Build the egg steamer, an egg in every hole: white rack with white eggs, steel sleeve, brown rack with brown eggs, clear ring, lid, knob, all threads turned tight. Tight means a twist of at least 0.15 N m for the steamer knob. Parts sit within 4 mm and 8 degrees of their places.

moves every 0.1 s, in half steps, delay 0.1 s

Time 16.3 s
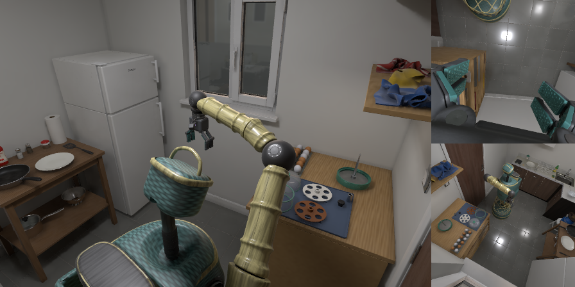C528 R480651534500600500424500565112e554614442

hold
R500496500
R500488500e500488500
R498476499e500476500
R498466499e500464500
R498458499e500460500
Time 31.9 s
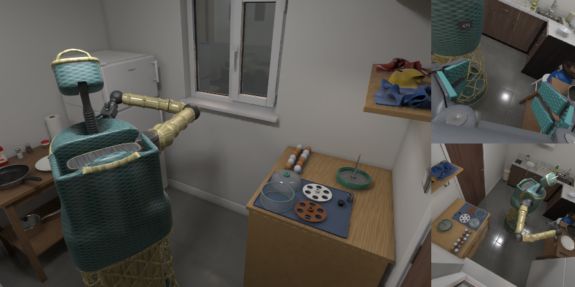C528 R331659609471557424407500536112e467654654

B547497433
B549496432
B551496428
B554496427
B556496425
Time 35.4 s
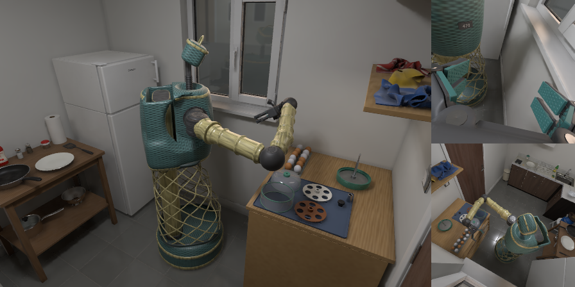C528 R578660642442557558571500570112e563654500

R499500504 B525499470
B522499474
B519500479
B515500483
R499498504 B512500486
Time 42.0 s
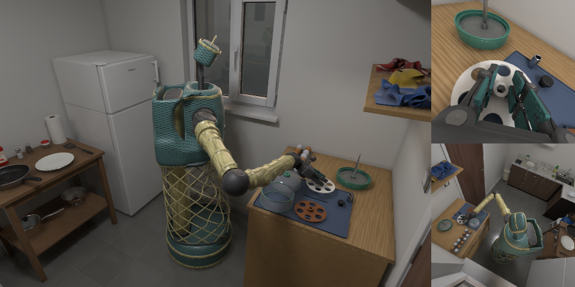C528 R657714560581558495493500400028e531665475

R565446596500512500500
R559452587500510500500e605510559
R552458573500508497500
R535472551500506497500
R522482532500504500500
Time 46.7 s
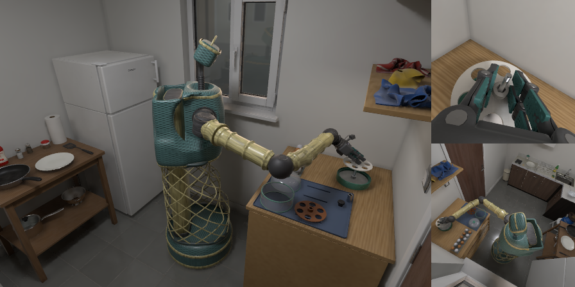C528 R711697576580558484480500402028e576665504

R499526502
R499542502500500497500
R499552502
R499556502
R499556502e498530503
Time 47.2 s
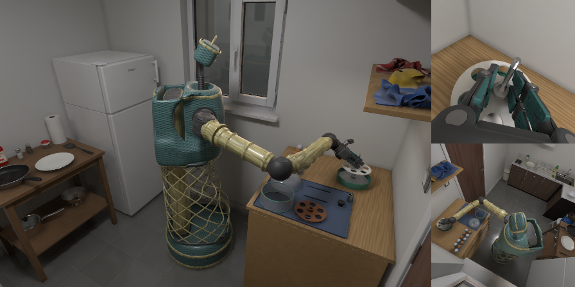C528 R711707576580557484480500402028e575669505

R499550502
R499540502
R499526502
R499516502
hold
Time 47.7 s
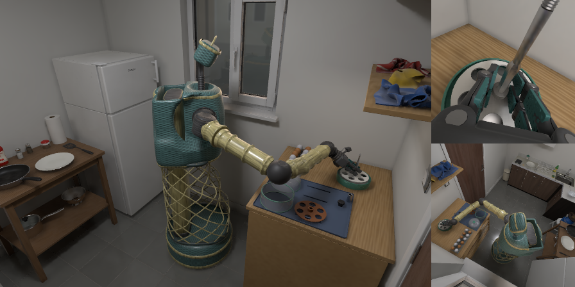C528 R711718576581557484480500402028e575674505

R499504502500500500500
hold
hold
R500504500500500500519
hold
hold
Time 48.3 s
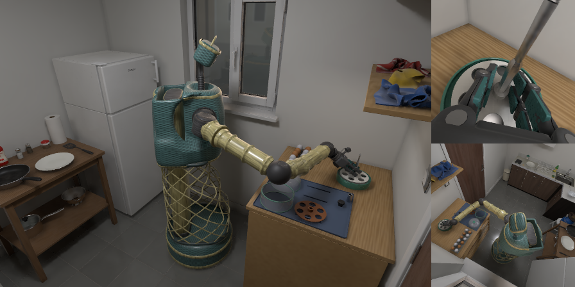C528 R711718576581556484480500402047e575674506

hold
hold
hold
R489496502
R475486504
R452466510
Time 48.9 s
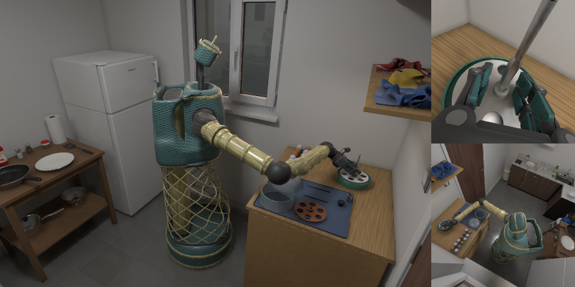C528 R707716576581557484480500402047e574673504

R433452519500500503500
R419462546503500517500e496480492
R415480577505500531500e517484514
R415496594506500541500
R416498600508502545500
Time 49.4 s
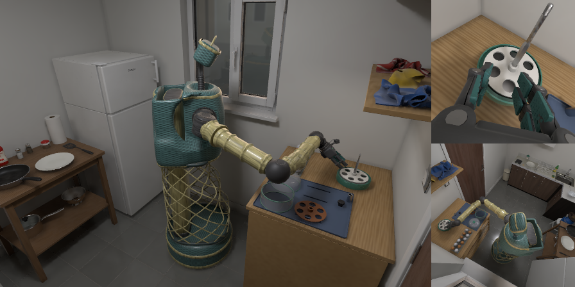C528 R688710591569571486481500402047e574668504

R413496600508502545500
R413496600508500545500e547490552
R413496600510500546500e546500556
R413498600508500547500e545504558
R414498599507500546500
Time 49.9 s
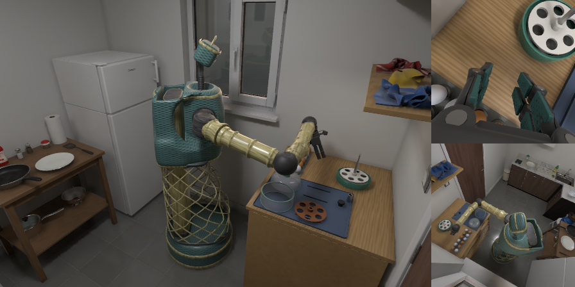C528 R662709620532595494480500402047e586666517

R415498597508500545500
R423496590509500540500
R433496578508500535500e531512553
R452498555504500525500e522518542
R470500535503500517500e513512526
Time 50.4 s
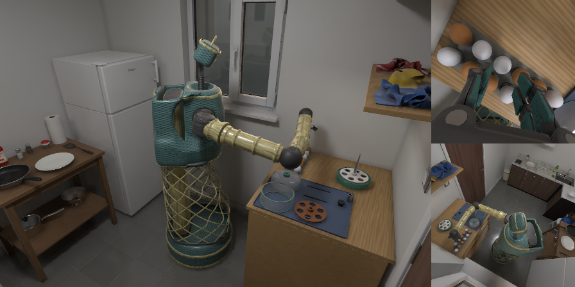C528 R646709639504600499480500402047e595668531

R486498517503500509500
hold
hold
hold
hold
B501500499
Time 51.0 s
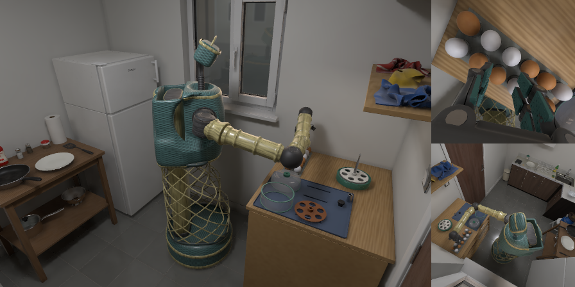C528 R645709641500600500480500402047e596669532

B509500489
B523499472
R505504496 B536499456
B541498451
R501502498 B539498453
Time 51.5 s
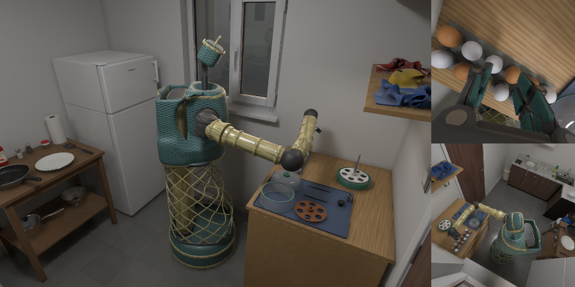C528 R654709623500600500471500404047e595669517

B529499466
B514500486
R497496508
hold
hold
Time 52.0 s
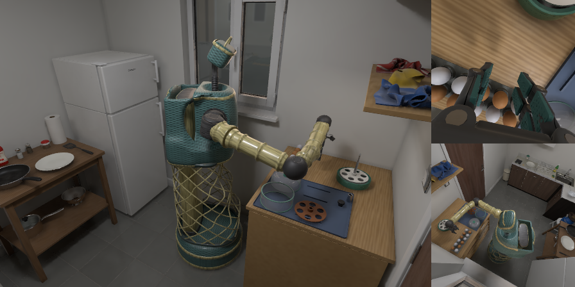C528 R661709608500600500463500407047e594669509

hold
R489502492500508500500
R469502485500518500500
R440508470500536500500
R419514456500550500500e444516441
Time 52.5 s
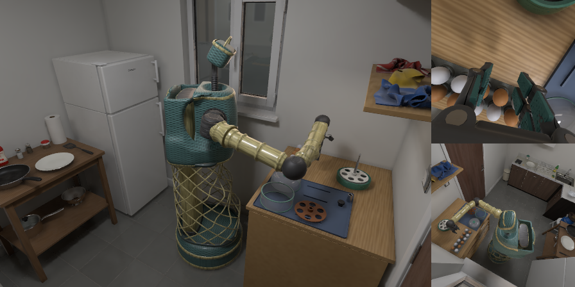C528 R657709606500600500454500411047e590669504

R409516449500556500500e436518438
R411514453500556503500
R434510466500542503500
R458506480499526502500
R480504491499512502500
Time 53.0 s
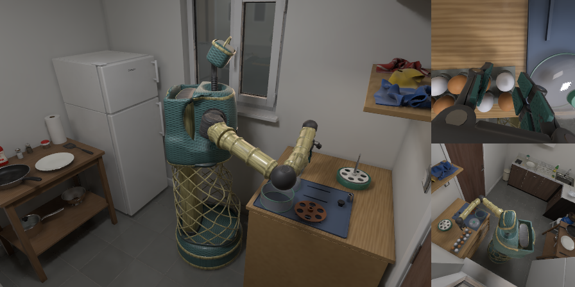C528 R636713594501600500420501439047e575672491

hold
hold
hold
R500514503
R499530504
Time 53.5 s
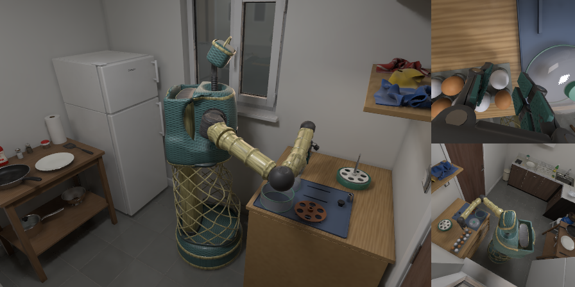C528 R634714594500600500418500442047e574672491

R499548504e494528501
R500556503e493534503
R499548502
R499530502
R500514500
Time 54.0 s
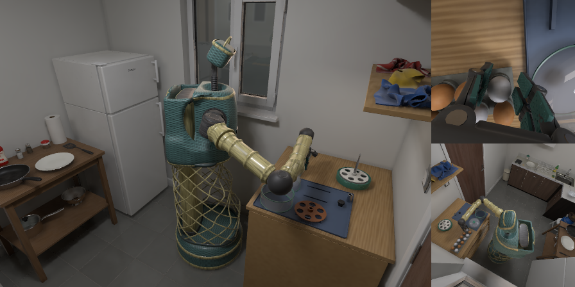C528 R634727594500600500418500442047e573678491

hold
hold
hold
R499498502500502500493
hold
R500500500500500500500
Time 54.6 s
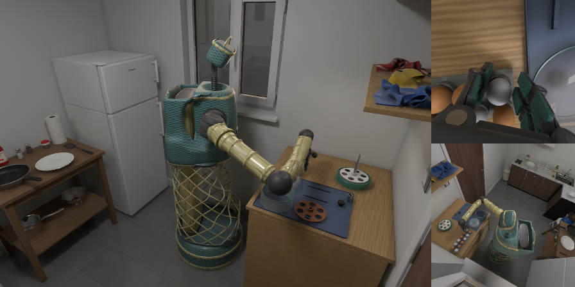C528 R634727594500600500418500443044e573678491

hold
hold
hold
hold
R500486500
R504472498
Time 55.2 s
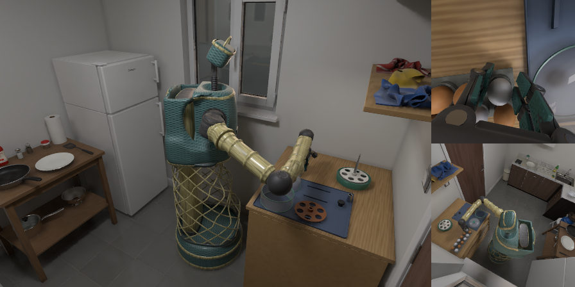C528 R634726594500600500418500443044e573678491

R521460488500494500500
R542456471500488500500
R571460450502484501500e501478496
R595470434501478498500e503484500
R605476427501476498500e506484502
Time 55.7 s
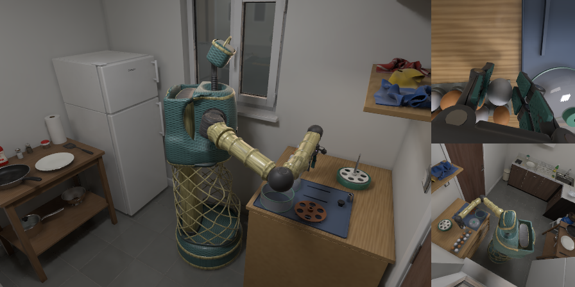C528 R652715582499600501427501431044e574672490

R605476427501476498500e511480505
R605476427500476497500e514478508
R604476428500474497500e521482515
R604476428500474497500e528484522
R605476429500476497500e532482527
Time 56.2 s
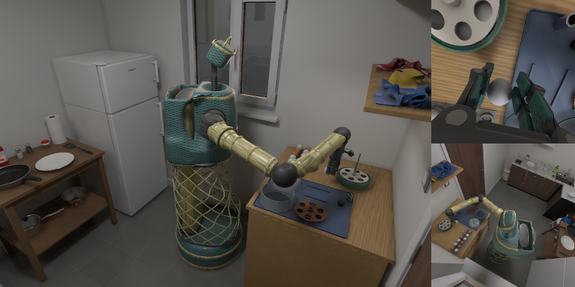C528 R677709563499600503443502418044e579667494

R609476437500474497500e544478538
R616474449500474497500e558474553
R621476477500474497500e569478572
R622474507500476497500
R613478544498478499500
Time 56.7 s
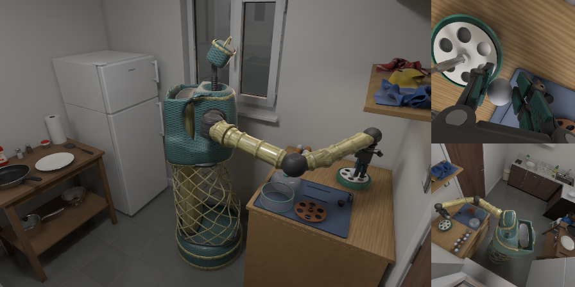C528 R708703553498600505464504407044e596661511

R599482574500482497500
R584490583498486496500
R568498574498488496500
R544510552
R524516529498496499500
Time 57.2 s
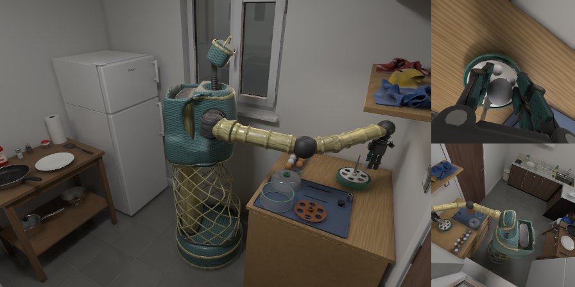C528 R729702571498600504476504403044e613656538

R511512512
hold
hold
hold
R494508501502500501500
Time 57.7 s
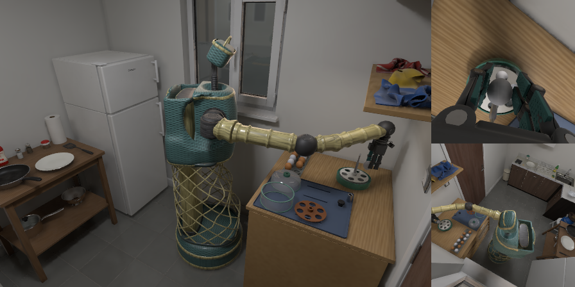C528 R730703572499600504477503403044e614656541

R492520501
R492538501502500501500
R493552503502500501500
R495552504
R498540503e498526499
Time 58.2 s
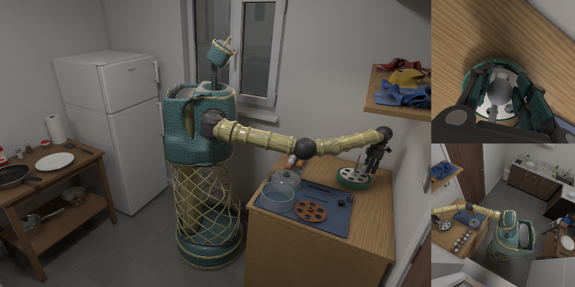C528 R728713572498600505477505403044e613662539

R499526502e497520500
R499518502e499516502
R500510500e499508502
R499512502500500500510e502504501
Re498504499
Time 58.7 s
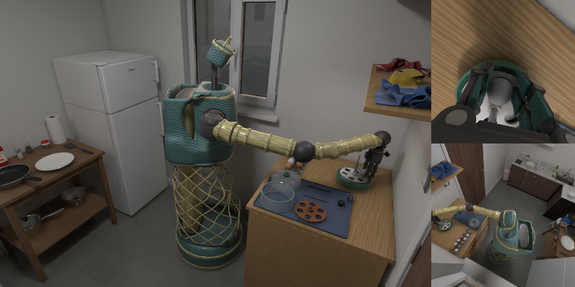C528 R728718572498600506477505403047e613665539

hold
R500498500
hold
hold
hold
R500486500
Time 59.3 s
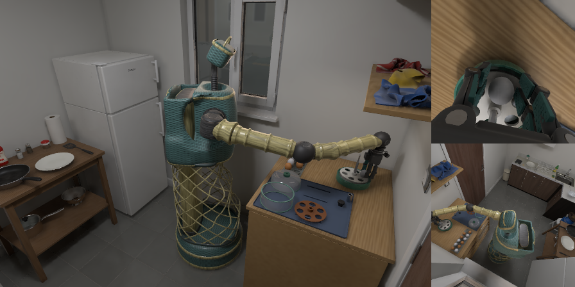C528 R728719572498600505477505403054e613665539

R500468500
R500440500
R500420507500496500500
R498418538498480499500
R491438576498464499500
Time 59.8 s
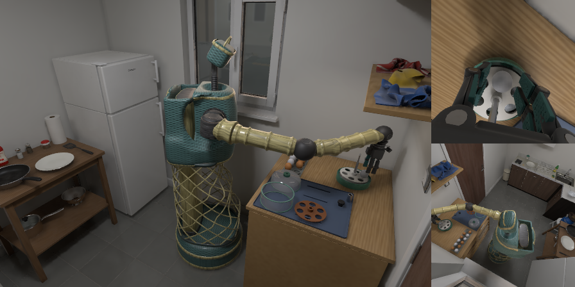C528 R728703575498600505483505402054e614657540

R475474602498454499500
R453508606497450500500
R430522597498452499500e492526480
R412520588500456500500e486532468
R402520578500460500500
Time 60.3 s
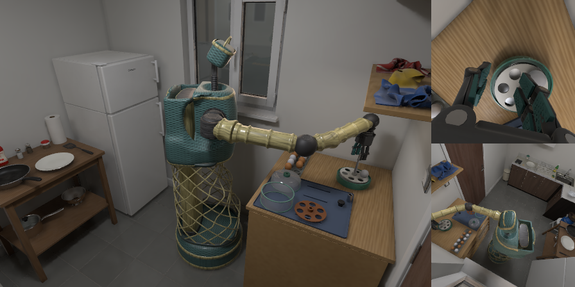C528 R716703599498600502522502402054e613660538

R399516576500462500500
R395518571500462500500
R393518569502464501494e487524476
R392518568502464501500e490526483
R393518569500464500500e490520486
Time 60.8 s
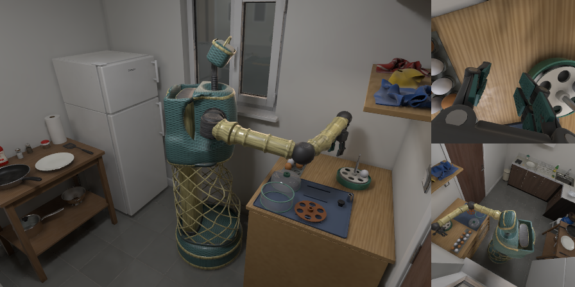C528 R689707619499600501555501416050e609665531

R393518569500464500500e495516494
R394518568500464503500e499516502
R404516560500468503500e501516506
R419512550500474500500e501516506
R443508536500482500500
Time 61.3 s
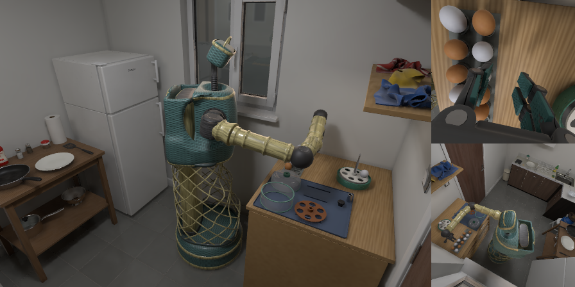C528 R662712637500600500579500438048e608669531

R465506522502488501500
R483504510
hold
hold
hold
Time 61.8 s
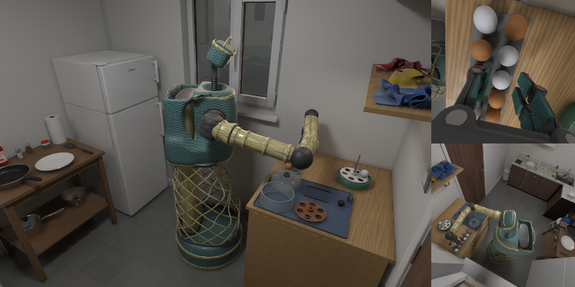C528 R655713641500600500583500444048e608669531

R501514498
R502532497
R501552496
R501558498
R501548498e494528501
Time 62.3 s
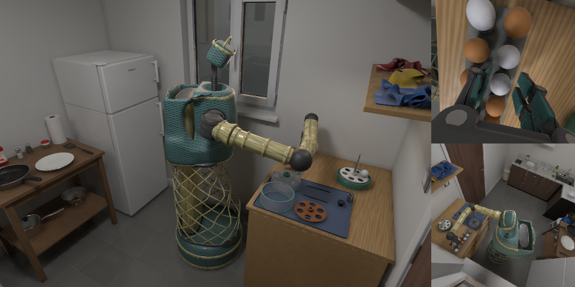C528 R656722641500600500583500444048e607674531

R500532500
R499514502
hold
hold
R500500500
hold
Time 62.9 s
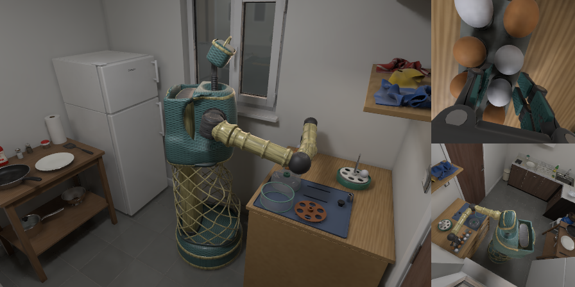C528 R656727641500600500583500444048e607676531

hold
R500498500500500500493
hold
R500500500
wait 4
R499488502
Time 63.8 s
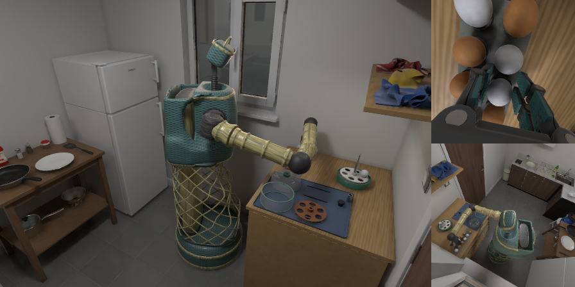C528 R656727640500600500583500444044e607676531

R501474498500496500500
R511458481500482500500
R522452462499464502500e495470479
R536460437499442502500e487472466
R547472423499426502500e481466457
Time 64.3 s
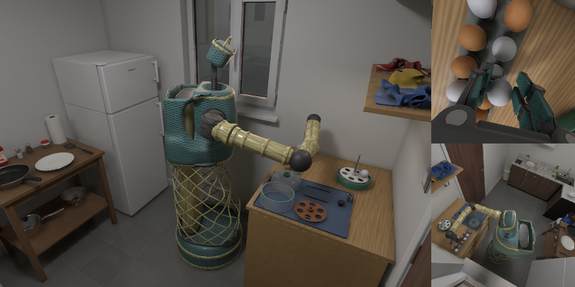C528 R660717633500600500595500468044e605670526

R551476416499420502500e480438455
R551476416500420500500
R552474415500420500500
R551476413497418500500
R552474415497416500500e482480473
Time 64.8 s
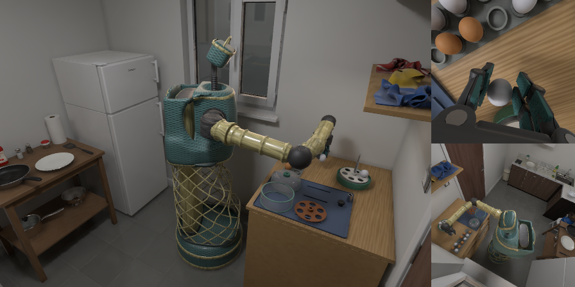C528 R675710607499600499587502548044e600658516

R551474416498418499500e484488477
R551476416498418499500
R551476416498420499500
R548478421498424499500
R537480436498436499500
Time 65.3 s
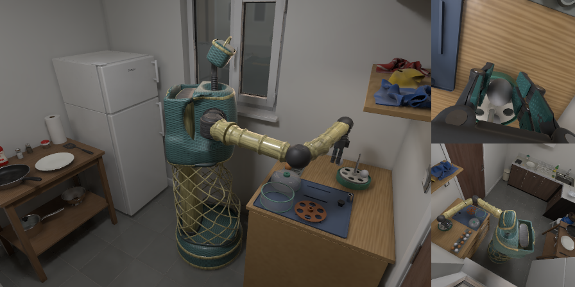C528 R689704584500600498533502594044e596654510

R525486457498454499500e496498495
R514492476498474499500e501502496
R506496492498490499500
hold
hold
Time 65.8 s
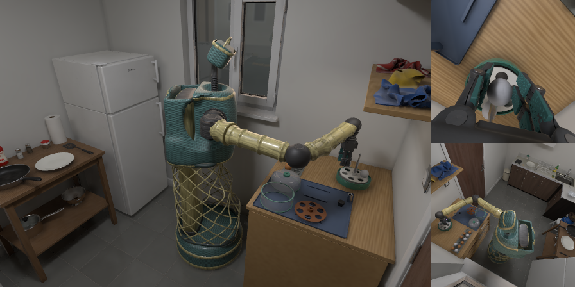C528 R691702580501600498517502599044e595653509

R499500502
R502508501
R504520501
R506538502
R503556502
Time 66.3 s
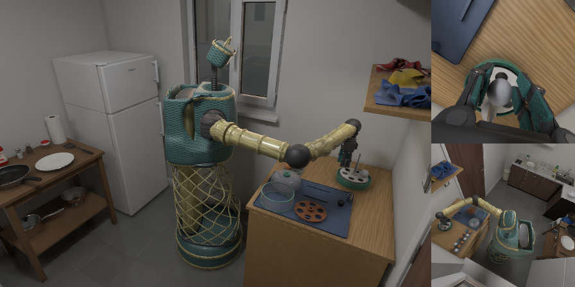C528 R692707580501600498517502599044e595655509

R502560501
R500546500
R500526500
R499518502
R499512502498498499510
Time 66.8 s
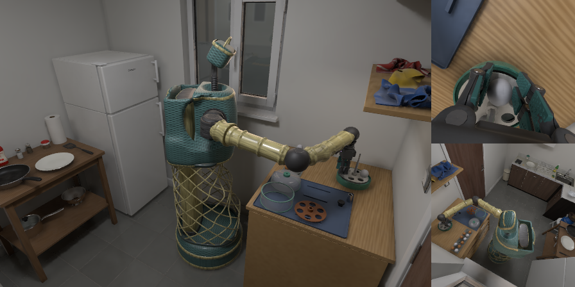C528 R692718580501600498517502599044e595659510

hold
R497502500499500502500
hold
hold
hold
R502486501e498500499
